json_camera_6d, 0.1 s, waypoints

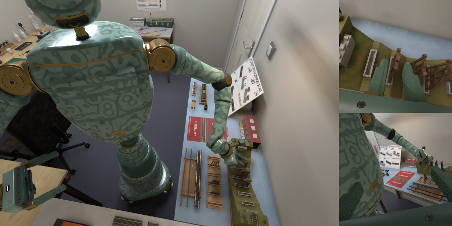R -342 175 479, 84 -38 38, 54 66 -52, 110. L 370 250 818, 74 52 43, -16 76 -63, 24. Base. Camera 1726, -3 -65 -76
{"right": {"position": [-0.342, 0.175, 0.479], "rotation": [0.054, -0.643, -0.764, 0.540, 0.663, -0.519], "gripper": 0.110}, "left": {"position": [0.370, 0.250, 0.818], "rotation": [0.656, -0.396, -0.642, -0.163, 0.756, -0.634], "gripper": 0.024}, "base": [0.000, 0.000, 0.000]}

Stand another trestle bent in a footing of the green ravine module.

{"right": {"position": [-0.342, 0.174, 0.479], "rotation": [0.054, -0.643, -0.764, 0.540, 0.663, -0.519], "gripper": 0.110}, "left": {"position": [0.362, 0.242, 0.806], "rotation": [0.666, -0.389, -0.637, -0.164, 0.757, -0.633], "gripper": 0.024}, "base": [0.000, 0.000, 0.000]}
